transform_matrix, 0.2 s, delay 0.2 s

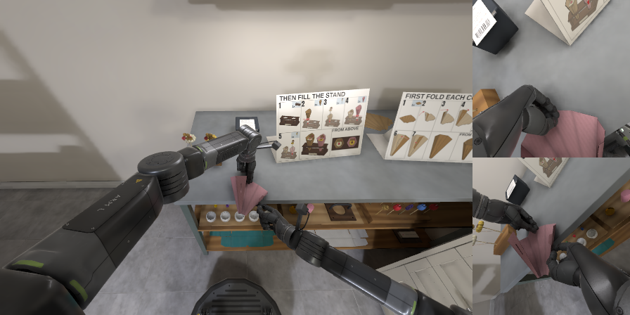R 351 -59 19, 25 94 -24, 76 -34 -56, 0, tips 33 78 94, 29 110 122, 5 40 64, -10 38 58, -22 38 55. L 510 -58 14, -53 3 -85, -84 4 53, 0, tips 14 -39 124, 23 -47 124, 6 -48 124, -10 -41 61, -22 -40 55. Base. Head 0 47. Camera 70 -2 629, 68 0 -73, 0 -100 0
right matrix: 0.604 0.758 0.246 0.351 0.045 -0.341 0.939 -0.059 0.795 -0.556 -0.240 0.019; gripper: 0.000; thumb: 0.033 0.078 0.094; index: 0.029 0.110 0.122; middle: 0.005 0.040 0.064; ring: -0.010 0.038 0.058; little: -0.022 0.038 0.055
left matrix: -0.051 -0.844 -0.534 0.510 -0.999 0.043 0.028 -0.058 -0.001 0.534 -0.845 0.014; gripper: 0.000; thumb: 0.014 -0.039 0.124; index: 0.023 -0.047 0.124; middle: 0.006 -0.048 0.124; ring: -0.010 -0.041 0.061; little: -0.022 -0.040 0.055
base: 0.000 0.000 0.000
head: -0.004 0.823

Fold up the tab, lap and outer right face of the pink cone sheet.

right matrix: 0.604 0.758 0.246 0.359 0.045 -0.340 0.939 -0.060 0.795 -0.557 -0.240 0.037; index: 0.029 0.111 0.121; middle: 0.005 0.040 0.063; little: -0.021 0.038 0.055
left matrix: -0.050 -0.840 -0.540 0.508 -0.999 0.041 0.029 -0.057 -0.002 0.540 -0.841 0.009; thumb: 0.014 -0.042 0.122; index: 0.024 -0.049 0.125; middle: 0.006 -0.049 0.125
